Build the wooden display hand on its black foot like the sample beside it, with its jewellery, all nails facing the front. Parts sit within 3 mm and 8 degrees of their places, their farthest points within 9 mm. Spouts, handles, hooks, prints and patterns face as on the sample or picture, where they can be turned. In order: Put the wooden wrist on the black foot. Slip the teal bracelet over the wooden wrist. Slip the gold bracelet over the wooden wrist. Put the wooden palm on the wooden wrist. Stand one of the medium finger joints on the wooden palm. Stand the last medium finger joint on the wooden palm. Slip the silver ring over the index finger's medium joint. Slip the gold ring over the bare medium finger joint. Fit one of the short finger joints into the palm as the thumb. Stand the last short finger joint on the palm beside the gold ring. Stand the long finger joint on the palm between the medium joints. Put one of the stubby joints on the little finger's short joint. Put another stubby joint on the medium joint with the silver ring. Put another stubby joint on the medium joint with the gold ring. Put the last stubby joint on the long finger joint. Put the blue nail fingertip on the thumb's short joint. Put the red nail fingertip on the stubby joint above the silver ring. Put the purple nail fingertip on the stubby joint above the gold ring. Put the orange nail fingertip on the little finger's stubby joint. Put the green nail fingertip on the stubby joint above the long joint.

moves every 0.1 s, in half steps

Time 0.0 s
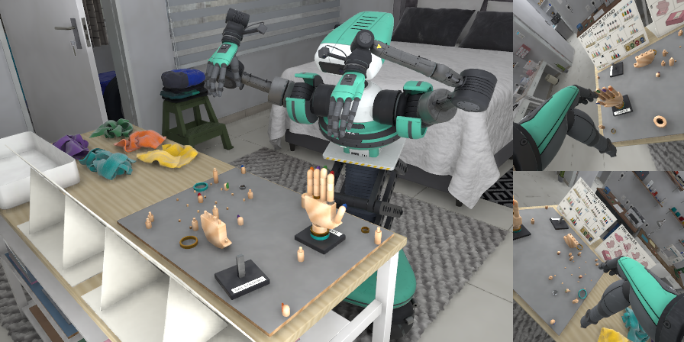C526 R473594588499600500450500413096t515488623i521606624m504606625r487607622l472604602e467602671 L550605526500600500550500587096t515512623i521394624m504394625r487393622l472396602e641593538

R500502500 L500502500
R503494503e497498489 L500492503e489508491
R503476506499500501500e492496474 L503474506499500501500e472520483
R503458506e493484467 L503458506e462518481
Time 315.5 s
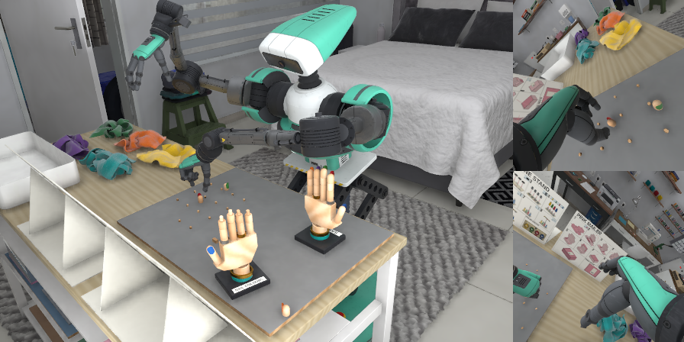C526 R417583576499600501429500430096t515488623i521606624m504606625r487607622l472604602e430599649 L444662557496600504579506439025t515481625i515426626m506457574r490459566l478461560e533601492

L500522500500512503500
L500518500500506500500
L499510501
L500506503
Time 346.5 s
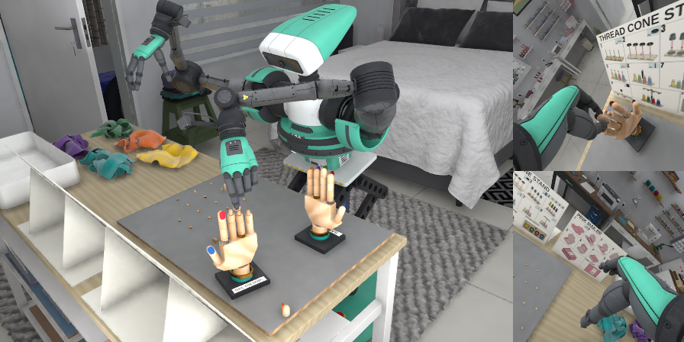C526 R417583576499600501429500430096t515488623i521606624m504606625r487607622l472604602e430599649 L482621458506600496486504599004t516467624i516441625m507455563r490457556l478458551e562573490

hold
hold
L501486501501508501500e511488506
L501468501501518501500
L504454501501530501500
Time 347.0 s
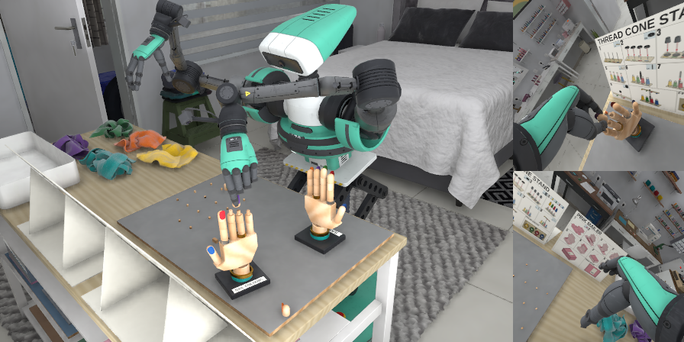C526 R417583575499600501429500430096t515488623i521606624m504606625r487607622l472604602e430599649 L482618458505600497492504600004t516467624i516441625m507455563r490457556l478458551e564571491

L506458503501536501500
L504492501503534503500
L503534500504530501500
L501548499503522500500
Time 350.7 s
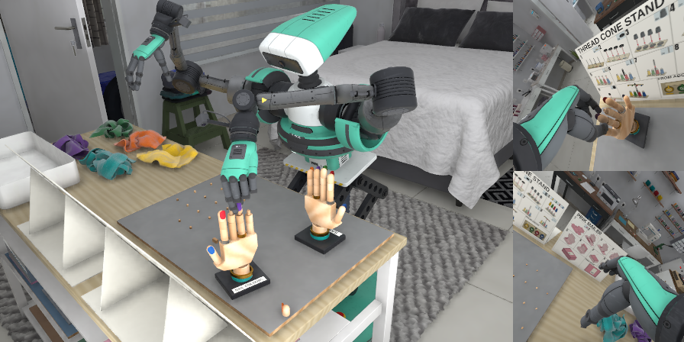C526 R417583576499600501429500430096t515488623i521606624m504606625r487607622l472604602e430599649 L483624459505600497522502598012t515473625i515433626m506458571r490460564l478461558e572575487

Lr500500502l501500501
L501496501499500501500
L501488501496500504500m500499501
L501482501496500507500m500499501r500499501
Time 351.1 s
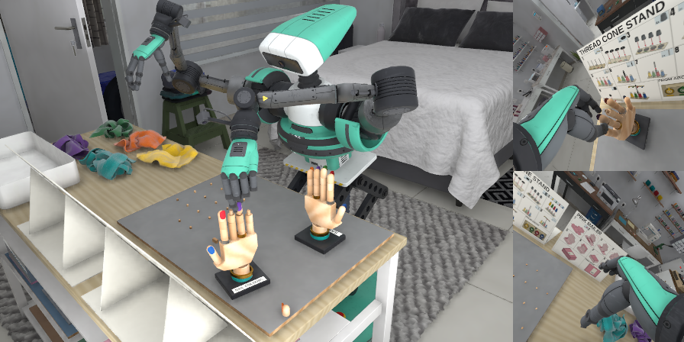C526 R417583575499600501429500430096t515488623i521606624m504606625r487607622l472604602e430599649 L483622459504600496521503598012t515473625i515433626m506458573r490461565l479461559e573575487

L501480501496500510500m500499501
L503484500497500508500
L503492500
hold
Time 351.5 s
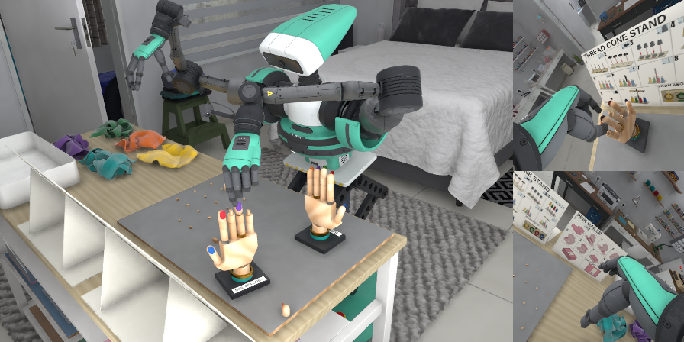C526 R417583576499600501429500430096t515488623i521606624m504606625r487607622l472604602e430599649 L483619459498600494521506597013t515473625i515433626m506457574r490460566l479461559e575575487

hold
Lt500496500i501505500
Lt500494500i501507500
Lt500494500i501507500
Lt500494500i501507500
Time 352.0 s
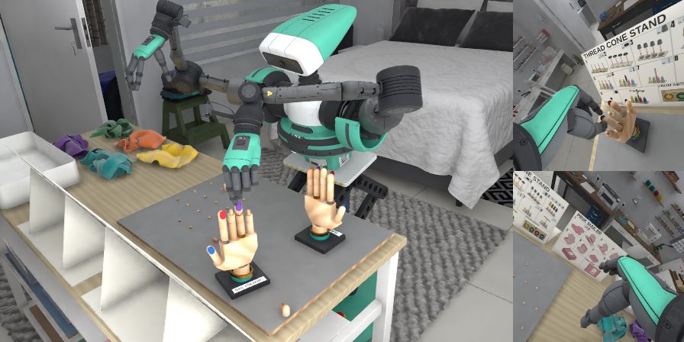C526 R417583576499600501429500430096t515488623i521606624m504606625r487607622l472604602e430599649 L483619459498600494521506598003t515467625i516440626m506457574r490460566l479461559e575575487

Lt500494500i501507500
Lt500494499i501507499
Lt500494499i501506499
L500508500499500501500t500495500
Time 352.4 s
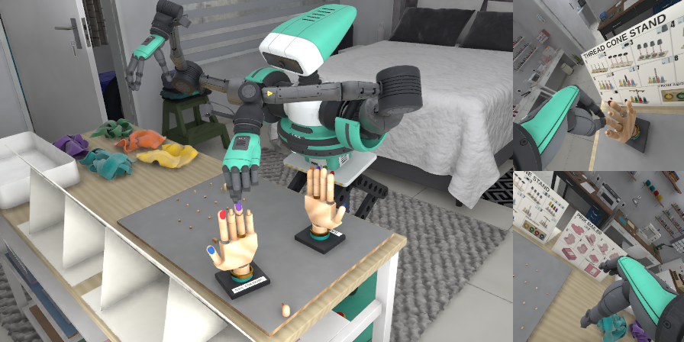C526 R417583576499600501429500430096t515488623i521606624m504606625r487607622l472604602e430599649 L483619459498600494521506598000t515460624i517447626m506457574r490460566l479461559e575575487

L500512500t500493498i501508497m500500499r500500499
L500516500t502481492i504521491m500500497r500500497l500500498
L500514500t501485494i502516494l501500497
L501516501t503478490i505523489m500500497r500500497
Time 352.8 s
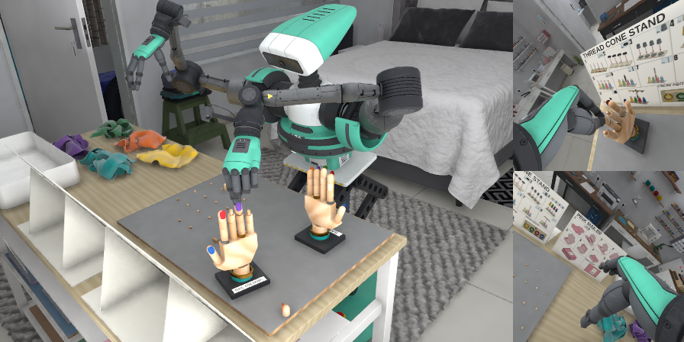C526 R417583576499600501429500430096t515488623i521606624m504606625r487607622l472604602e430599649 L483620459498600493521507597000t515459624i517450625m506457571r490460563l479461557e575575487

L501520501t505467482i507534480m500500497r500500497l500500498
L503522500m500500497r500500497l500500498
L504522499t505469484i507531482m500500497r500500497l500500498
L506522500t505475488i505526486m500500497r500500497l500499498
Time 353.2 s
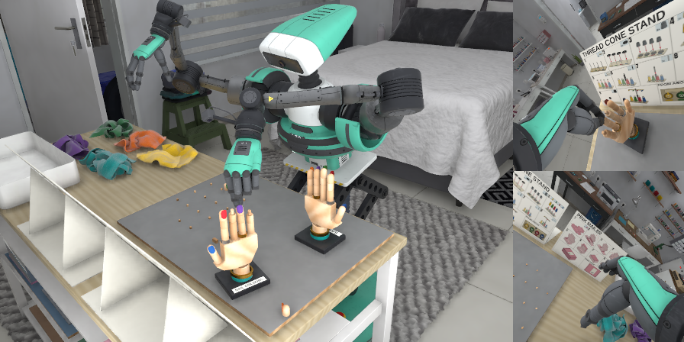C526 R417583576499600501429500430096t515488623i521606624m504606625r487607622l472604602e430599649 L483622459497600493521508597000t513458623i517450625m506456567r490460560l479460554e576576487

L504522501t505480492i504521490m500500497r500499498l500499498
L504524501t504486494i503516493m500499498
L503522500t504491497i502510496m500499501r499498500l500500501
L501512499t503494498i501508497m500500503r499499502
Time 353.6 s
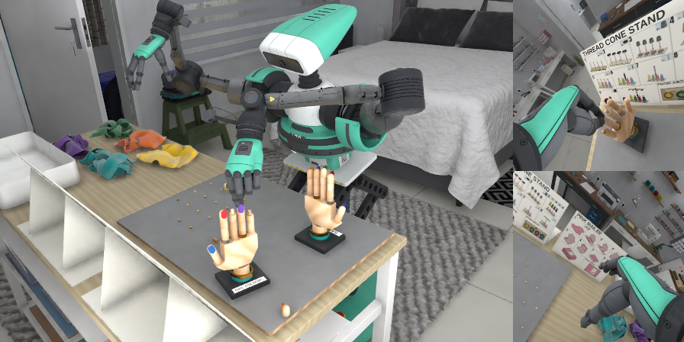C526 R417583576499600501429500430096t515488623i521606624m504606625r487607622l472604602e430599649 L484622460497600492521508597000t513459624i517449625m506456566r490459559l478460554e576576486

L500504497m500501504r500500503l500500502
L500502497l501501502
Lt502492498
Lt503491497i502509497r500500501
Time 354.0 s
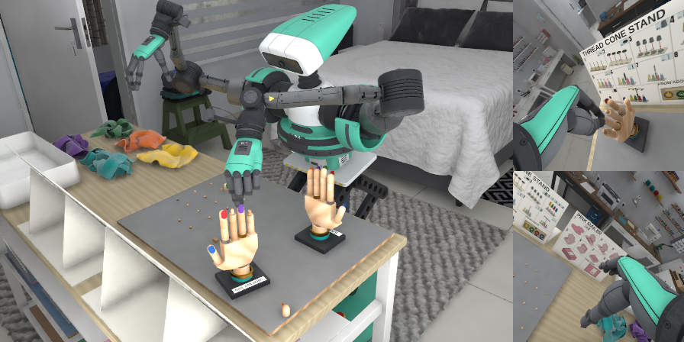C526 R417583576499600501429500430096t515488623i521606624m504606625r487607622l472604602e430599649 L484622459498600493521507597000t513459624i517450625m506457569r490459561l479461556e576576486

Lt503489497i502510496
L500502500i502511496
L500486500500504500500t502496498i500504498m500500501l500500501
L501466499500510500500t501509500i498489501m500500503r500500502l500500502
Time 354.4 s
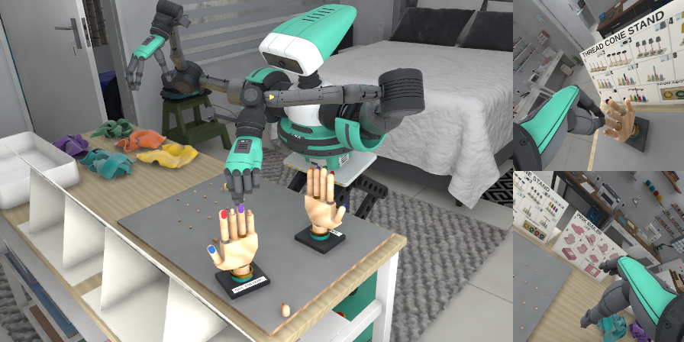C526 R417583575499600501429500430096t515488623i521606624m504606625r487607622l472604602e430599649 L484620459498600493523507597000t514460624i517449625m506457570r490459562l479461556e577576487

L507460490500520500500t501520500i498478500m500500504r500501503l500500503
L516468482499530499500t501520500i498477500m500500504r500501503l500500502
L521492473500538500500t500513500i499486499l500500502
L526514469500540500500i500495500r500500501
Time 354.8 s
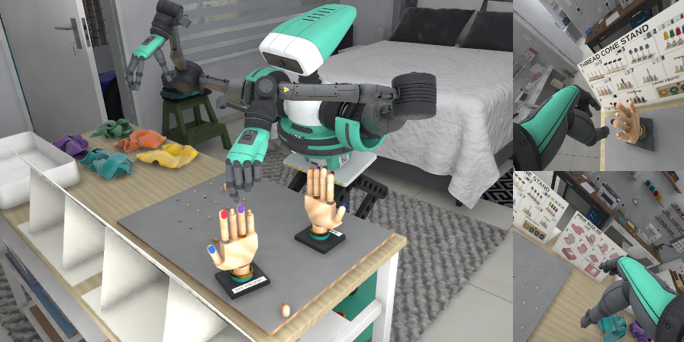C526 R417583576499600501429500430096t515488623i521606624m504606625r487607622l472604602e430599649 L487615455497600494544507589023t515480624i515426625m506457574r490460565l479461559e583579486

L526528466501538499500
L526532466501538499500
L527532468501538499500
L527532468500540500500e540532497
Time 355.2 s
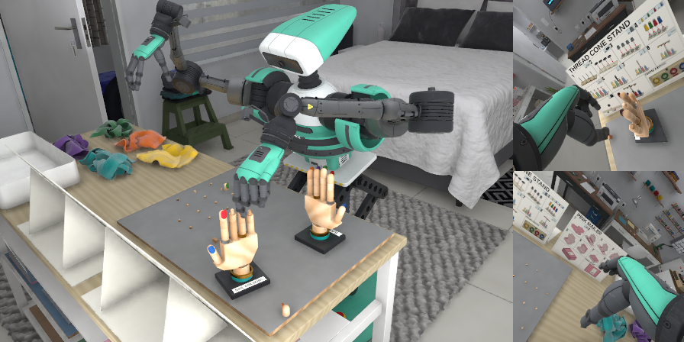C526 R417583576499600501429500430096t515488623i521606624m504606625r487607622l472604602e430599649 L492621448497600496567505574024t515481624i515426626m506457574r490460566l479461560e593587483

L526530469500540500500
L526530469500538500500
L524534468500538500500
L524536468500538500500
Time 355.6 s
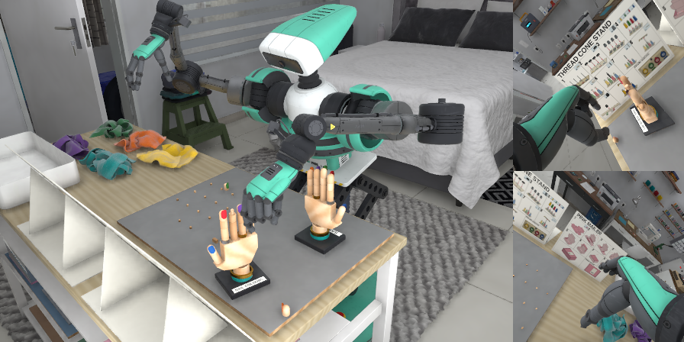C526 R417583576499600501429500430096t515488623i521606624m504606625r487607622l472604602e430599649 L497628442496600497585505552024t515481624i515426626m506457574r490460566l479461560e599594483

L524536470501538501500
L521538473500540500500
L520540475500540500500
L519542476500540500500
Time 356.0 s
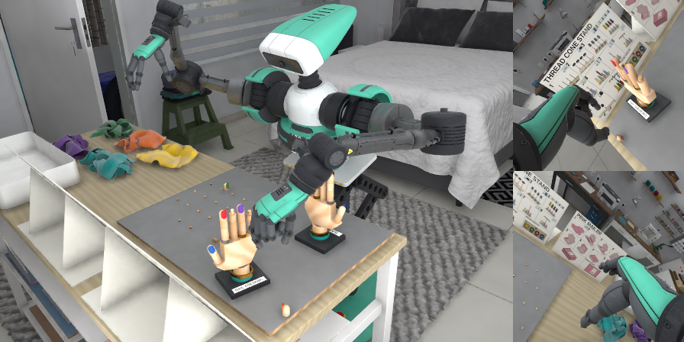C526 R417583576499600501429500430096t515488623i521606624m504606625r487607622l472604602e430599649 L502635436495600499596505526024t515481624i515426626m506457574r490460566l479461560e600599482

L517544478500538500500
L516546479500538500500
L513548482500540500500e477508491
L511548483500540500500e472508491
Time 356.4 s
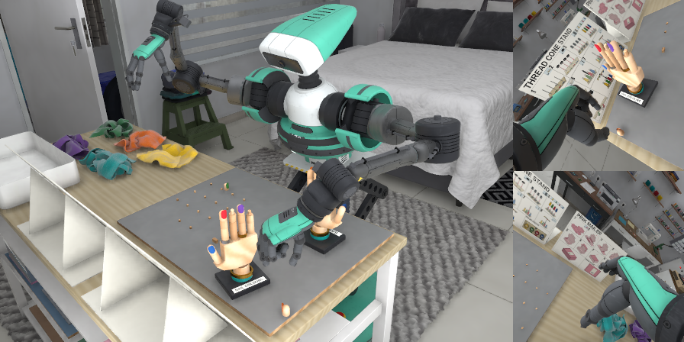C526 R417583575499600501429500430096t515488623i521606624m504606625r487607622l472604602e430599649 L505644432495600501600505498024t515481624i515426626m506457574r490460566l479461560e597602480

L509550486499538501500e470514490
L509552489499538501500e468516490
L506552492500540500500
L504548493501540501500
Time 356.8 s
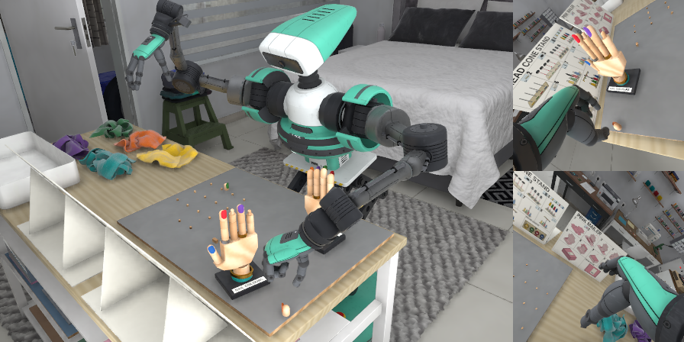C526 R417583575499600501429500430096t515488623i521606624m504606625r487607622l472604602e430599649 L506654430494600502595506470024t515481624i515426626m506457574r490460566l479461560e590606478

L503550497500536503500
L501546499499532501500
L501538499500524500500
L500530500500514500500
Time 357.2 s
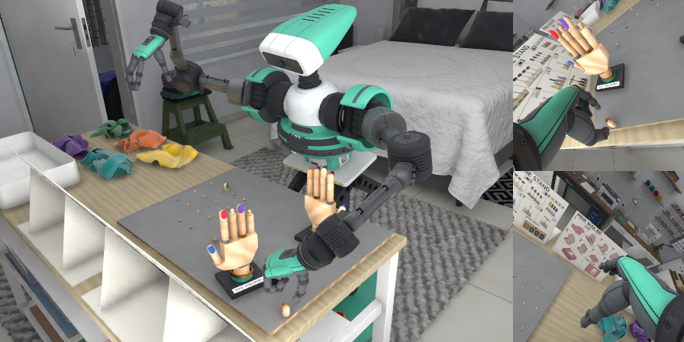C526 R417583575499600501429500430096t515488623i521606624m504606625r487607622l472604602e430599649 L506663429493600504587508452024t515481624i515426626m506457574r490460566l479461560e581610477

L500520500500506500500
L500512500
L500508500
hold
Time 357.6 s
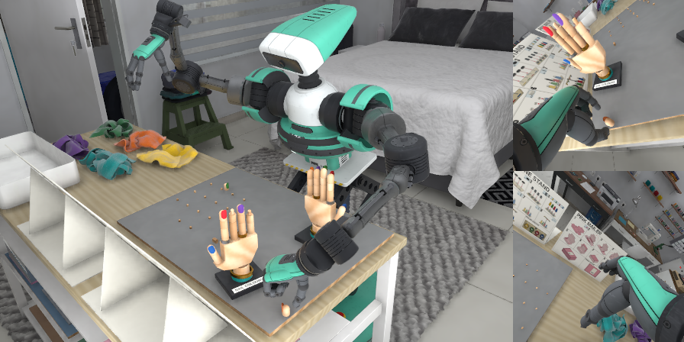C526 R417583576499600501429500430096t515488623i521606624m504606625r487607622l472604602e430599649 L506665429494600504586508450024t515481624i515426626m506457574r490460566l479461560e580612476

hold
hold
L501512501499500499500t500495500i500506500
L503524503
L503532500499502499500t500495500i500506500
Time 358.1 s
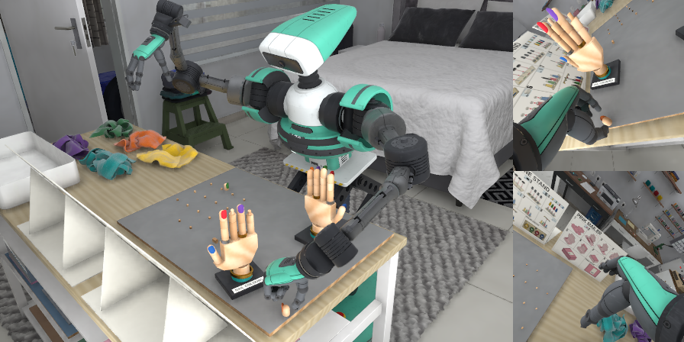C526 R417583576499600501429500430096t515488623i521606624m504606625r487607622l472604602e430599649 L506668430494600503586507450018t515476624i515431626m506457574r490460566l479461560e580612476

L501530499t500496500i500506500
L500524500t500496500i500506500
L500514500t500496500i500506500
Lt500496500i500506500
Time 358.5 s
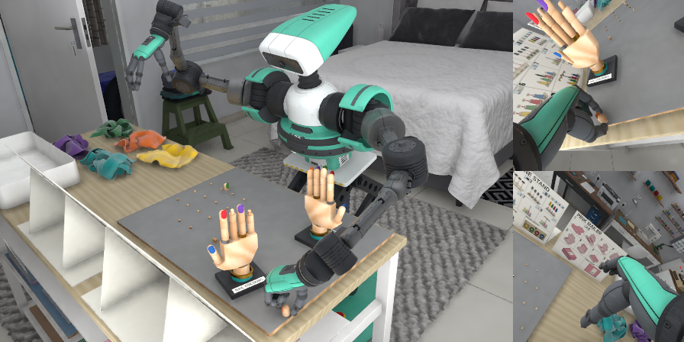C526 R417583575499600501429500430096t515488623i521606624m504606625r487607622l472604602e430599649 L506672429495600503586506449010t515472624i515438626m506457574r490460566l479461560e579614476

L501504501t500496500i500506500
Lt500496500i501507500
L500502500t500500499i501504500
Lt500495499i501507498m500500499l500500499e499488501
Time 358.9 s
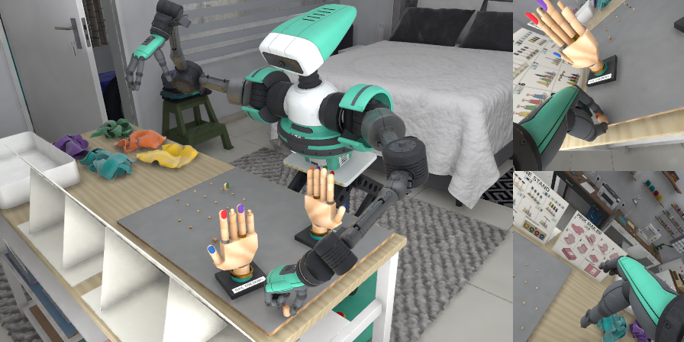C526 R417583576499600501429500430096t515488623i521606624m504606625r487607622l472604602e430599649 L506672429495600503586506449007t515471624i516442627m506457574r490460566l479461560e579614476

Lt501490497i502510496m500500497r500500497l500500497
Lt502485496i502512495l501500497
Lm500500497r500500497
Lt501487497i501511496m500500497r500500497l501499498
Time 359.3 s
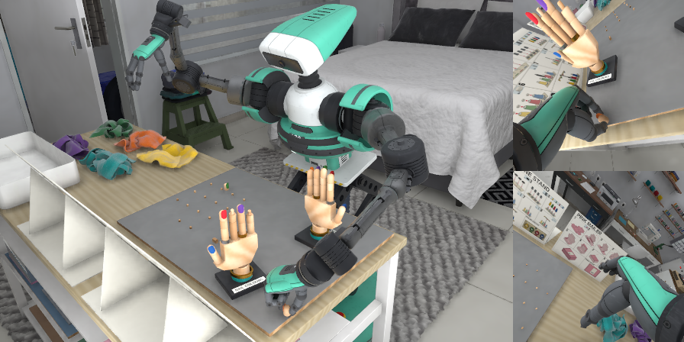C526 R417583576499600501429500430096t515488623i521606624m504606625r487607622l472604602e430599649 L506672430495600503586506449005t515469624i516443626m506457571r490460562l479461557e579613476

Lt501492498i501507498m500500497l501500498
L500500500500498500500t501493498i501506498m500500497r500500497l500500498
L500486500500494500500m500500497r499499498l500500498
L500470500499486499500t501493499
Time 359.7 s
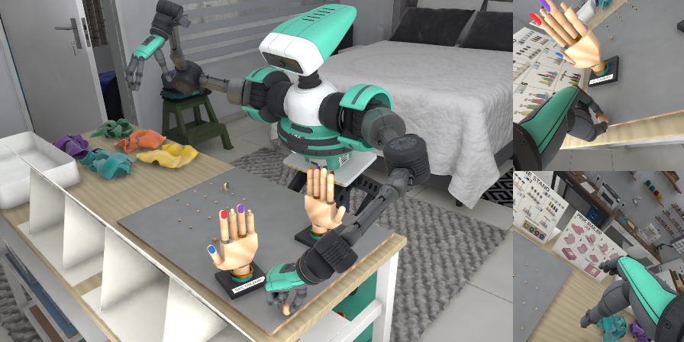C526 R417583575499600501429500430096t515488623i521606624m504606625r487607622l472604602e430599649 L506671429495600503587506451005t515469624i516443626m507456568r490460560l479460554e580613476

L500462503499474499500m500499498l500499499
L500464503501466499500
L500466503501462499500
L499466504501460499500
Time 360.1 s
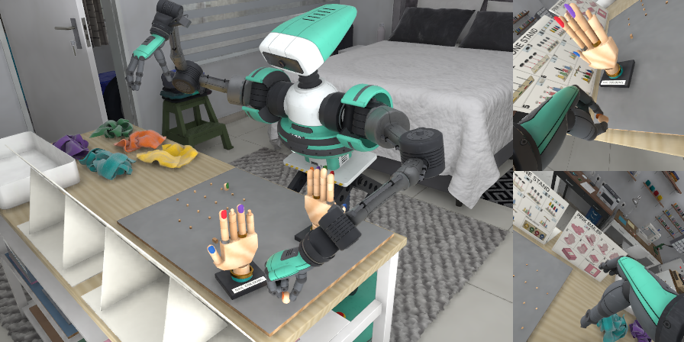C526 R417583576499600501429500430096t515488623i521606624m504606625r487607622l472604602e430599649 L506662430496600502597505475006t515470625i516443626m507455566r490459559l478459553e588609477

L497466506500460500500
L497466506500460500500t501492498i501507498r500499500
L497466508501462499500i501508498r500499499e534478512
L496468510501462499500t501491497m500500499l500500499e528476512
